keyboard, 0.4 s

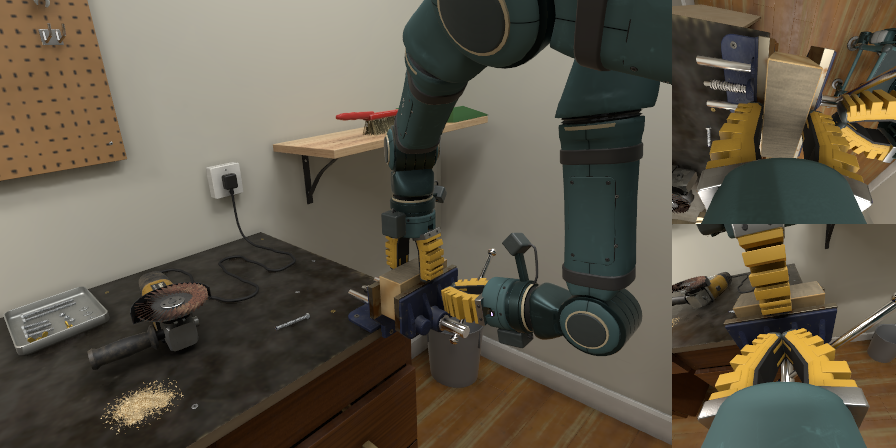R 157 324 563, -64 21 74, 76 0 65, 0. L 103 298 621, 0 100 0, 65 0 -76, 42. Camera 1225, -3 32 95, 100 9 0

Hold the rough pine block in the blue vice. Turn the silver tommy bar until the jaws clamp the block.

R> d35 f41 w31 L> x9
